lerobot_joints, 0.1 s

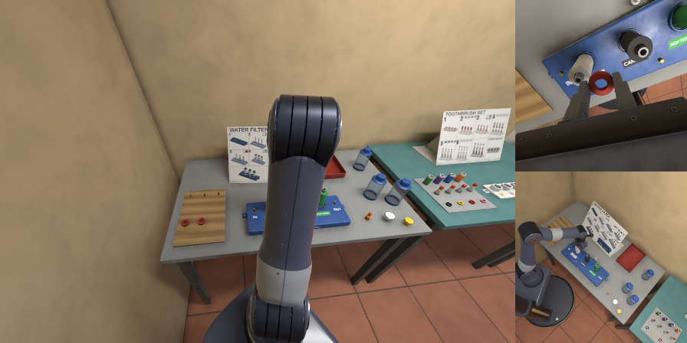R joints 47 28 90 1 62 -7, 351 -309 181, 1 1 -100, -65 -76 -1, 34. Torso joints 527. Base. Camera 6 100 731, 58 -46 -67, -63 -78 0
{"j1.pos": 47.1, "j2.pos": 27.8, "j3.pos": 90.5, "j4.pos": 0.8, "j5.pos": 61.9, "j6.pos": -6.9, "grip.pos": 31, "t1.pos": 526.8, "forward.pos": 0.0, "left.pos": 0.0, "turn_left.pos": 0.0}

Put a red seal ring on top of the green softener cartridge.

{"j1.pos": 53.3, "j2.pos": 29.7, "j3.pos": 87.4, "j4.pos": 0.2, "j5.pos": 63.0, "j6.pos": -14.8, "grip.pos": 0, "t1.pos": 526.8, "forward.pos": 0.0, "left.pos": -0.2, "turn_left.pos": 0.0}
